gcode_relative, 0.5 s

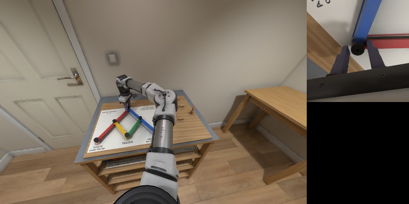R 873 82 852, 0 0 -100, -92 40 0, 36. Base. Camera 255 -14 1371, 77 -13 -62, -16 -99 0

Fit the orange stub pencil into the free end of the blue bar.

G91 G1 X-12.4 Y-53.7 Z44.2 A-2.3 B-2.4 C8.4 S35.8
